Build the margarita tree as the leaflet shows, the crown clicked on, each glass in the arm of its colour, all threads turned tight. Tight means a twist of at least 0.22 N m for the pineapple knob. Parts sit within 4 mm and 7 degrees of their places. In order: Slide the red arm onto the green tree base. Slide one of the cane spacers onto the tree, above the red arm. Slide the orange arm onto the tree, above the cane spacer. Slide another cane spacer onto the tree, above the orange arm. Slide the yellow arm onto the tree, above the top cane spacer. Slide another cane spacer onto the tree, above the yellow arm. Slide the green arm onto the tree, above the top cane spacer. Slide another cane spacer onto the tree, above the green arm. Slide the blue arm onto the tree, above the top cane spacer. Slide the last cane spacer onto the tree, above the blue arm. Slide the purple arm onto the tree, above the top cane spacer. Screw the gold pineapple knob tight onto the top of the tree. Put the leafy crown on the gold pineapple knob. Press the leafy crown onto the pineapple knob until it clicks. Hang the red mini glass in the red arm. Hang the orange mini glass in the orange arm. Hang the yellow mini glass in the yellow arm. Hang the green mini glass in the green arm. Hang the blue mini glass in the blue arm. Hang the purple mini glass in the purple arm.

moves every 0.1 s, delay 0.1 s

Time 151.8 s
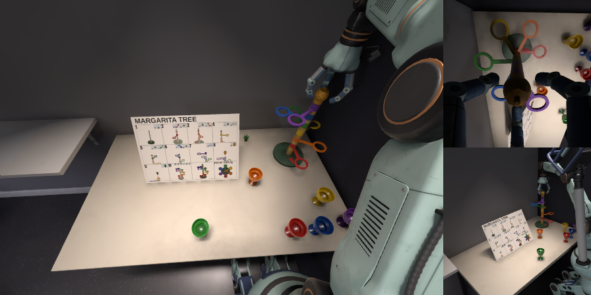C552 R583575368500600500458500409054t500465647i531518647m469518647e563524284

hold
Rt500504499
Rt500506498i495497498m504498499
R500500500t500508498i493496497m506496498
Rt500510497i491495496m507495497
Rt500512496i489494495m509494496
Rt500513496i488493495m510493496
Rt500514495i487492494m511492495
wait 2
R500500499500513500500
R500500499500528500500
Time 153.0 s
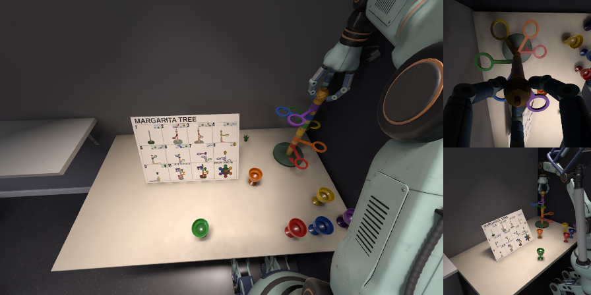C552 R583575368500600500456500410036t500474647i523514647m477513647e563524284

R500500500500541500500
R499500500500551500500
R499500499500555499500
R499500500500557500500
R499500500500557500500
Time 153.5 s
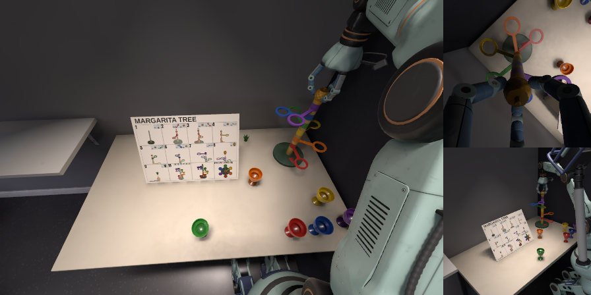C552 R583575368500600500401500485036t500474647i523514647m477513647e562524284

R500500500500556500500t500502499i498498500m503499500
R499500500500556500500i496496499m504498499
R499500500500557500500t500504498i495495499m506497499
R500500500500557500500t500507497i492494498m507496497
R500500500500557500500t500509496i491494497m509495496
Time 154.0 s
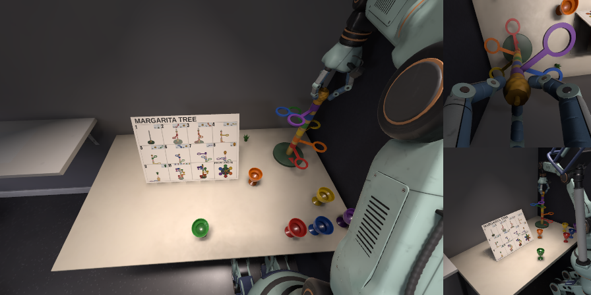C552 R583575368500600500438500579038t500473647i524513648m477513647e562524284

R500500500500557500500t500511496i489494496m510494496
R499500500500557500500
R499500500500556500500
R499500500500556500500
R500500500500556500500t500503500i497499498m502498499
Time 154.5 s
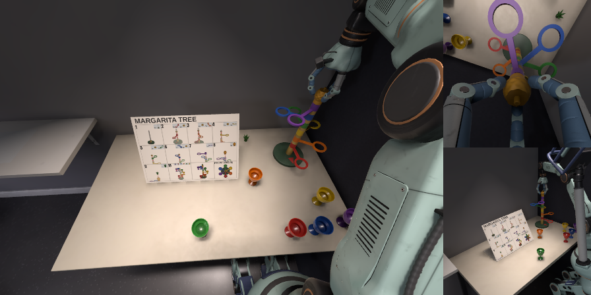C552 R583576368500600500528500596037t500474647i523513648m477513647e563524284

R500500500500556500500t500505500i495498497m504498499
R500500500500557500500t500506499i494498496m505497498
R500500500500557500500t500508498i492496496m507495497
R500500500501556500500t500510497i490495496m508494496
R500500500501557500500t500511496i488493496m510493496
